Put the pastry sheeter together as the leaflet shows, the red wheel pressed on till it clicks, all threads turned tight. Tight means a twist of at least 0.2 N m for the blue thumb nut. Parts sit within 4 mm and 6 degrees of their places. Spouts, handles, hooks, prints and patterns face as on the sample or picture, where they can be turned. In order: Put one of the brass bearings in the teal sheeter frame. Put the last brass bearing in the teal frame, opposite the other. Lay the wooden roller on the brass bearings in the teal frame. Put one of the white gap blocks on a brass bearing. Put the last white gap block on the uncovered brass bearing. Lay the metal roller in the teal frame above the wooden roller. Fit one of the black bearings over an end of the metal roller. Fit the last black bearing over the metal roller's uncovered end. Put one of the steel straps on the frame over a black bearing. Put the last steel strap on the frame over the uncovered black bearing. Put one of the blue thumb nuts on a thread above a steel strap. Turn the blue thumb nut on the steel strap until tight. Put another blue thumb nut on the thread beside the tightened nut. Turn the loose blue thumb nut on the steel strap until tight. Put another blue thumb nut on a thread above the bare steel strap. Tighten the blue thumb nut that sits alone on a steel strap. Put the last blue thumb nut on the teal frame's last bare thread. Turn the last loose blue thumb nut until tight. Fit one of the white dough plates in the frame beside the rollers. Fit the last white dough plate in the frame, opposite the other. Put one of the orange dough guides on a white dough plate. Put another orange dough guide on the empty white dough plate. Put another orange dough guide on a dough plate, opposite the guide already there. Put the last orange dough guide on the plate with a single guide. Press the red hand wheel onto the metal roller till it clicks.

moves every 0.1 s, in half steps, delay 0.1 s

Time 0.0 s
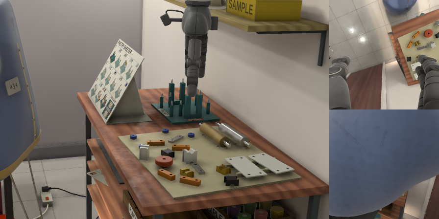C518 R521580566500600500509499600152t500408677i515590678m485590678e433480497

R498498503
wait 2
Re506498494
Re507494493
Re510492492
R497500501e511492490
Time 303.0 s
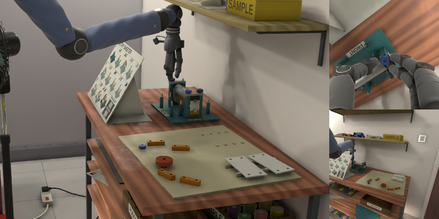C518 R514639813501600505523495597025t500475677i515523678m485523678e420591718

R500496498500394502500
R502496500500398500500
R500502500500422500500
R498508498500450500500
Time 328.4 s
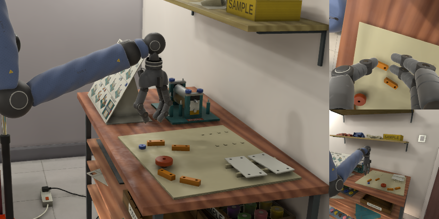C518 R494653701500600501581499559028t500474676i515525678m485524678e388620641

R465532420498464500500e435510483
R471536434498466500500e442508494
R479532453498474500500
R485524470498482500500
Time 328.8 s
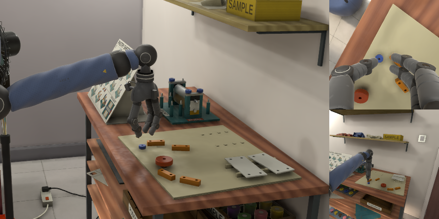C518 R488660685500600501563500578028t500474676i515525678m485524678e373623637

R492514485498490500500
hold
hold
hold
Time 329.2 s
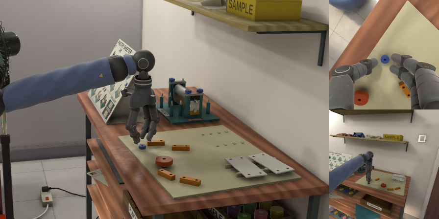C518 R487663682500600500558500582028t500474676i515525678m485524678e368623637

R500504500
R500514498
R500520498
R500520498
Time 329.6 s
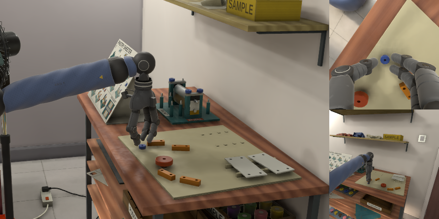C518 R487666682500600500558500582028t500474676i515525678m485524678e368623638

R498518500
R496514500
R496508500
R498502500
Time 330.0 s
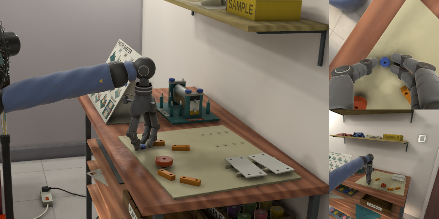C518 R487670682500600500558500582028t500474676i515525678m485524678e367623639

hold
Rt500504500i500496500m500496500
Rm500495500
Rt500504500i500496500
Rt500504500i500495500m500495500
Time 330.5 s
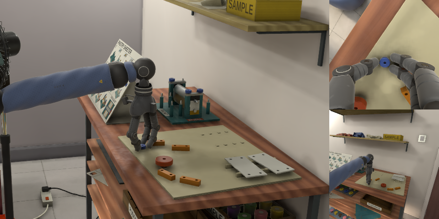C518 R487670682500600500558500582022t500477676i515522678m485522678e367623640

Rt500504500m500495500
Rt500504500i500495500m500495500
Rt500501500i500499500m500499500
Rt500503499i500498499m500496499
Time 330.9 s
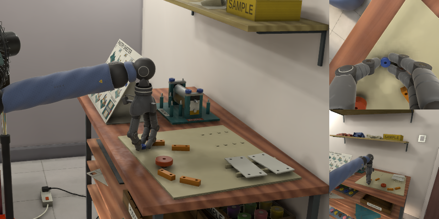C518 R487670682500600500558500582016t500480677i515519678m485519679e367623640

Rt500507497i500495498m500494497
Rt500510496i500493497m500492497
hold
Ri500493498m500492498
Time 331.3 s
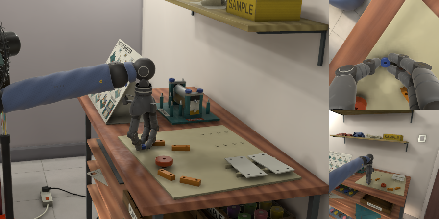C518 R487670682500600500558500582014t500481676i515517678m485517678e367623640

Rm500492497
hold
hold
hold
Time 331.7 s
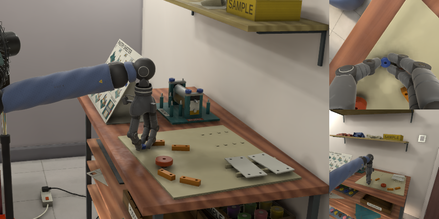C518 R487670682500600500558500582013t500482676i515517678m485517678e367623640

R498480500
R498462504500502500500
R504450521502506498500
R512450542502512498500
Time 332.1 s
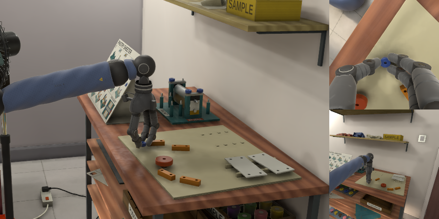C518 R487667682500600500558500581013t500482676i515517678m485517678e368623638

R523458569500520498500
R530472592500524498500
R535484604502526498500e576490537
R535494604502528500500
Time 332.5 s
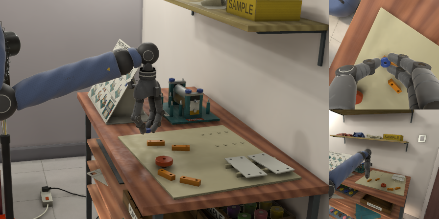C518 R492659696501600500568499573013t500482676i515517678m485517678e379622640

R535494606502528500500
R535488606504528498500
R532482608504528498500
R530478608502528500500
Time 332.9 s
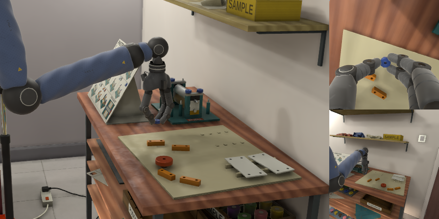C518 R500658719501600500582499557013t500482676i515517678m485517678e394619650

R527474606502528500500
R526470608504526500500
R522468607504526500500
R518466607502528498500
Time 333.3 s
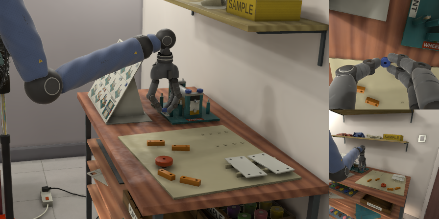C518 R507653742501600501592499539013t500482676i515517678m485517678e408614664

R512468608502528498500
R508470610502526498500
R510472610502526498500
R514474608502526500500
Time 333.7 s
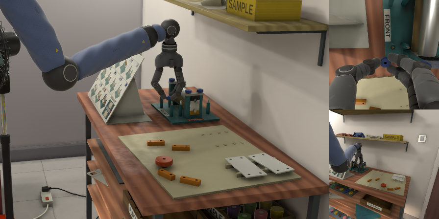C518 R510648766501600501598499520013t500482676i515517678m485517678e418607680

R519472603502526500500
R522470593500524500500
R528472590500522500500
R533478588502520500500
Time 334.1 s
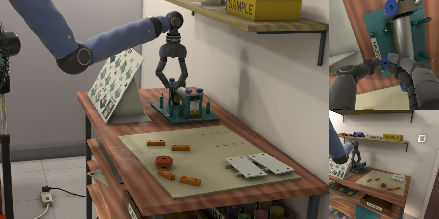C518 R515643788501600500600499501013t500482676i515517678m485517678e426597699

R530484578502516498500
R525488565500514498500
R519490548500512498500
R514490538502508500500
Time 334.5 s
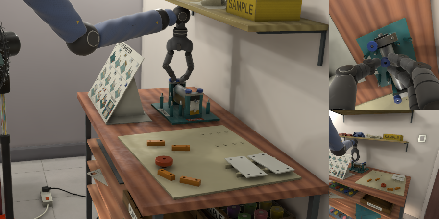C518 R522640805500600500599500488013t500482676i515517678m485517678e430584718

R511492531502506500500
R509492527500506498500e507456547
R504494515
hold
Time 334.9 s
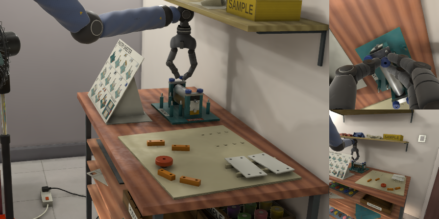C518 R525639813499600500598501482013t500482676i515517678m485517678e432576727

hold
hold
hold
R501494510
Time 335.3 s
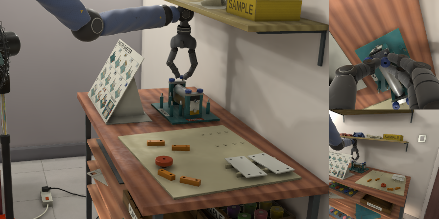C518 R525639813500600500598500482013t500482676i515517678m485517678e432575728

R502494520
R500494520
R498496514
R499496506
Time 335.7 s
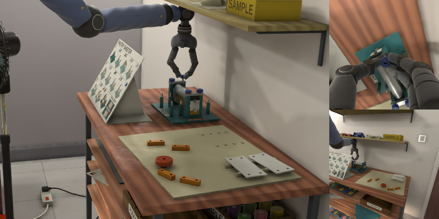C518 R526639817500600500598500482013t500482676i515517678m485517678e432572731

R498498500
R496502498
R496504498500504500500
R498504498500516500500
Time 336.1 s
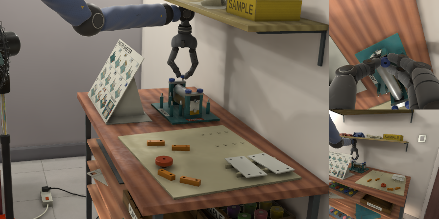C518 R526640818500600500598500482013t500482676i515517678m485517678e432571732

R498504498500530500500
R498504500500536498500
R498504500500538498500
R498498498500546498500
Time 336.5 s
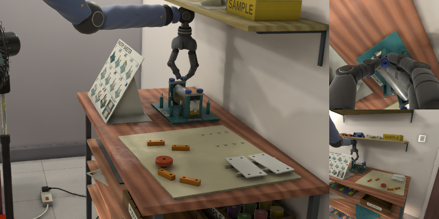C518 R526642818500600500593500464013t500481676i515516678m485517678e432569735

R500498500500554500500
R500498500500556500500
R498498498498552500500
R498498498498532500500
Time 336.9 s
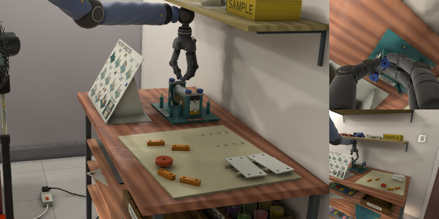C518 R526642818500600501574501433013t500481676i515516677m485517678e432565739

hold
hold
R498492500494500495500t500507498i500496499m500495499
R498488500491500493500t500502499i500499499m500498499
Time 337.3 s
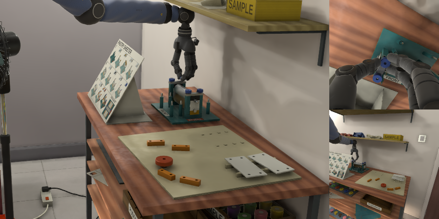C518 R526642818500600500563500423013t500481676i515516677m485517678e432562741

Rt500499500i500501500m500501500
R498490500498498498500t500498500i500502500m500501500
R496484498500484498500t500497500i500503500m500503500
R496480496500466498500t500496500i500503500
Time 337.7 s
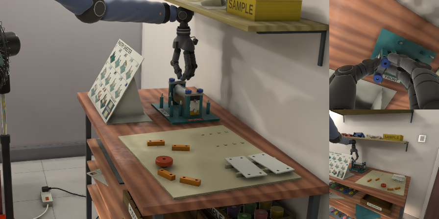C518 R526641818503600496563495423016t500480676i515518678m485519678e432561742

R499484494500438500500t500497500m500501499
R499490494500414500500i500503500m500502499
R497494494500404500500m500502500
R497496494500402500500
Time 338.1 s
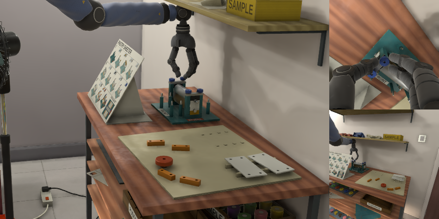C518 R526639818505600498590495456022t500476676i515521678m485521678e432568735

R497496494502402500500t500499500i500501500
R497498494502402500500
R498496496502402500500
R498496496500402502500
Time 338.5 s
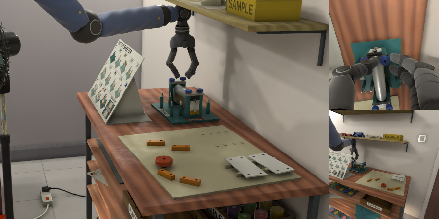C518 R526639817505600501596495527025t500476676i515522678m485523678e430578727

R498496496500404502500
R500496498502404500500
R500496498502404500500
R498496496500402500500
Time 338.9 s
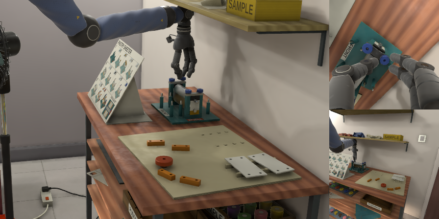C518 R526639817503600504554495584025t500475676i515523678m485523678e430580724

R500496498500402500500
R500498498502404502500
R500496498500404502500
R500496500500406500500
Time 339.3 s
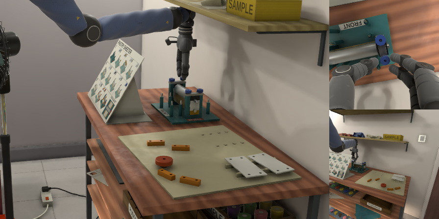C518 R527639817499600505485495599025t500475676i515523678m485523678e431579724

R500502500500428500500
R498508498502452502500
R498506498502478502500
R498498500500494500500
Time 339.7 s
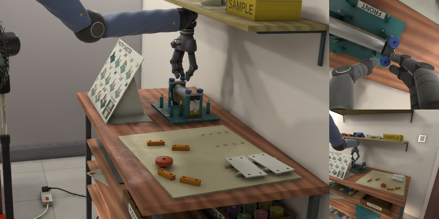C518 R527641817496600504435495576025t500475676i515523678m485523678e435576725

hold
Rt500504500i500496500m500496500
Rt500505500m500495500
Ri500495500m500495500
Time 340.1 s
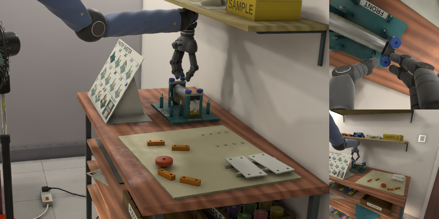C518 R527641817496600503433495574024t500476676i515522678m485522678e435575725

Rt500502499i500498499m500498499
Rt500508497i500494498m500494498
Rt500512495i500490496m500490496
Rt500514495i500489496m500489496
Rt500513495i500489496m500489496
R496496498500506500500t500513495i500488496m500488496
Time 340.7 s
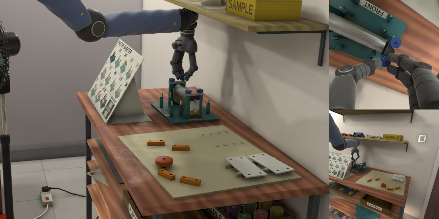C518 R527641817496600504433495574012t500483675i515518677m485517677e435575725

R496496498500544500500t500512495i500489496
R494496497500584498500m500489496
R494496499500604498500t500510496i500490497m500490497
R494496499500608498500
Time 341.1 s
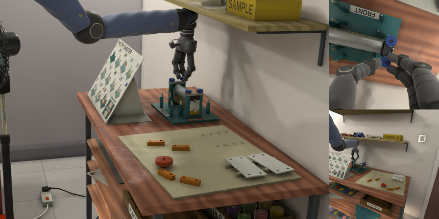C518 R527641817497600505460495591012t500483675i515517677m485517677e433578724

R494496501500606498500i500491497m500491497
R494496501500606498500t500509496m500492497
R496496502500606500500t500509497i500493498
R496496502500608500500t500508497m500494498
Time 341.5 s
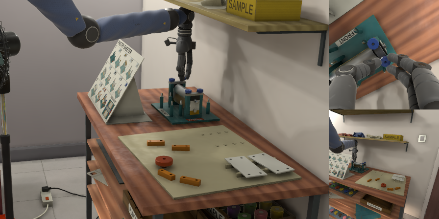C518 R526641817501600505537495593012t500482676i515517677m485516678e429581723

R496496504498606498500i500494498
R498496504498606498500t500508497i500495498m500495498e510468533
R498496504500606498500
R498496504500606498500t500508497i500496498m500496498
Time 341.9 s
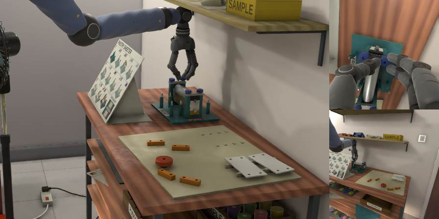C518 R526641817504600503593495538013t500481676i515516677m485516677e429579727

R500496504498608500500
R500496504498606500500
R500496504498606500500t500510496i500495498m500494498
R500496502498600500500t500511496i500494498
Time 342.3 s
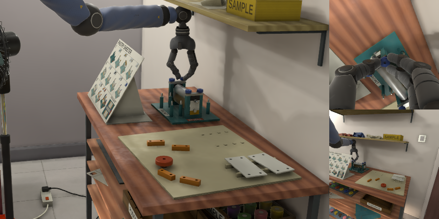C518 R526641818504600499592496460013t500481676i515516677m485516677e431570735

R500496502498562500500m500493498
R498496500498522498500t500511496
Rm500492497
hold
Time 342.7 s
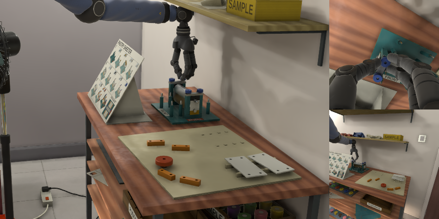C518 R526641818503600497563496422012t500482676i515516677m485517678e432561743

Rt500507497i500495498m500494498
R500494498t500502499i500498499m500498499
R500492498500496500500t500499500i500501500m500501500
R498488498500482500500t500498500i500502500m500502500
R498482498500462500500t500497500i500503500m500504500
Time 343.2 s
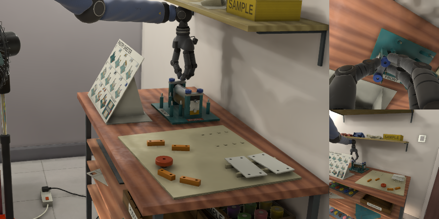C518 R526641818503600496563495422014t500481676i515517677m485518678e432561743

R496484496500432500500i500503500
R497490494500404500500t500498500i500503500m500503500
R495494491500390500500t500498500i500503500
R497496492500388500500t500498501i500502501
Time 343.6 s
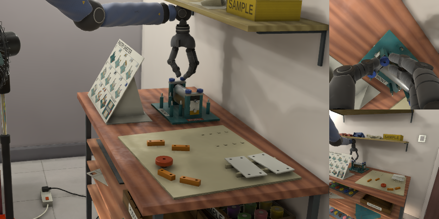C518 R526639818505600498591495459020t500478676i515520677m485521678e432569735

R499498494500388500500i500502501
R498498496502386502500
R498496498502386502500t500499500m500501500
R498496496502388500500
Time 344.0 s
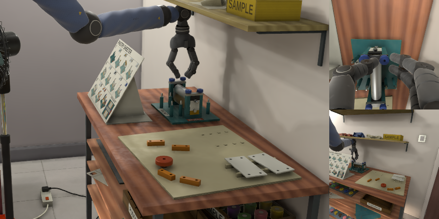C518 R526639817505600501592495539024t500476677i515523678m485522678e430578727

R498496496502390500500
R500496496502390500500
R500496498500390502500
R500498498500388502500
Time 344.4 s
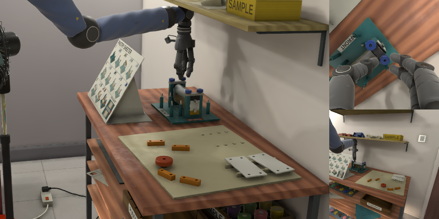C518 R526639817502600505533495594025t500475677i515523678m485523678e429581724

R502496498502390500500
R500498498502394500500
R500502500500420500500
R498508500500450502500
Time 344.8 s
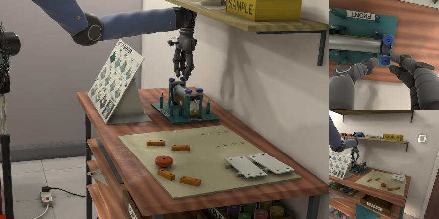C518 R527639817498600505454495588025t500475677i515523678m485523678e433578724

R498506498500476502500
hold
hold
Rt500504500i500496500m500497500
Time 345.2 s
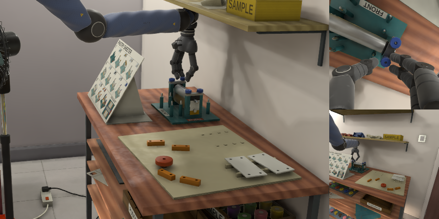C518 R527641817496600503434495575025t500475677i515523678m485523678e435576725

Rt500505500i500495500m500496500
Rt500505500i500495500m500496500
Rt500501500i500499500m500499500
Rt500504498i500497498m500498499
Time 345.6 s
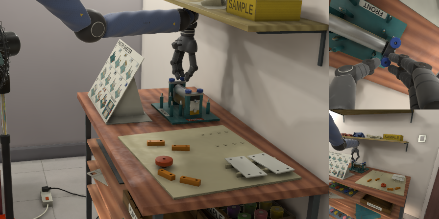C518 R527641817496600504435495575017t500480677i515519678m485520678e435576725

Rt500508497i500493497m500494498
Rt500506498i500495498m500496499
Rt500507497i500493498m500494498
R496496500500508498500t500508497i500492498m500493498
R496496500500544498500t500509497i500491498m500492498
R494494499500582500500
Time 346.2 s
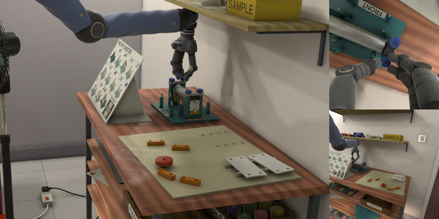C518 R527641817497600504439495579013t500483675i515517677m485518677e435576725

R494496499500602500500i500491497
R494496499500606498500t500510496
R494496501500606498500m500493498
R496496502500606498500t500509497i500492497m500494498
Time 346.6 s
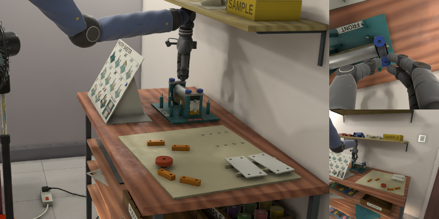C518 R526641816500600505509495599012t500482676i515517678m485517677e430580724

R496496502500608498500t500508497i500493498m500495498
R496496502498608498500i500494498m500496498
R498498504498606500500t500507498i500495499m500497499e509470529
R498498504500606500500i500496499
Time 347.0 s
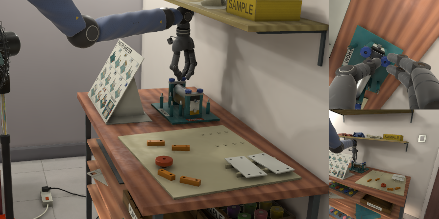C518 R526641817503600504578495563012t500482676i515516678m485517677e429581724

R498496504500606498500t500507498m500498500
R500496502498606498500t500506498i500497499m500499500
R500498502498606500500i500498499
R500498504498606500500t500505498m500500499e513426566
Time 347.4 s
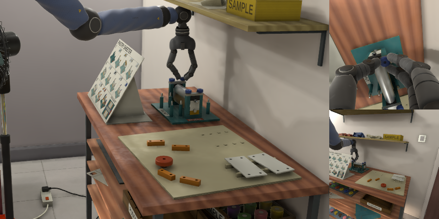C518 R526641818505600501599495488013t500481677i515516678m485517678e430575730

R500496504498606498500
R500496502498600498500t500504498i500499499m500501500
R500496500498562500500t500507498i500497499m500498500
Rt500509497i500495498m500495499
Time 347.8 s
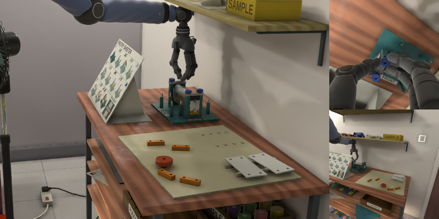C518 R526641818503600497566496425014t500481676i515516678m485518677e431562742

R498496498498502500500t500511496i500493498m500493498
Rt500510496
Rt500507498i500496499m500495499
Rt500502499i500499499m500499499
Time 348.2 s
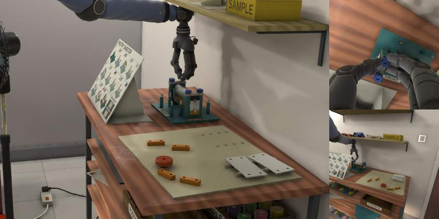C518 R526641818503600496563495422012t500482676i515516678m485518677e432559744

R498494498500496498500t500499500i500501500m500501500
R498488498500482500500t500498500i500502500m500502500
R498482498500464500500t500497500i500504500m500504500
R496484496500432500500t500497500
R495488491500404500500t500497500i500504500
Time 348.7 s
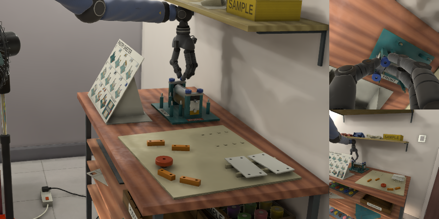C518 R526640819504600497572495431017t500480676i515518678m485520678e432562742

R495494489500390500500t500498500
R497496492500386500500t500498500i500502500
R499496494500388500500
R498498496502388502500
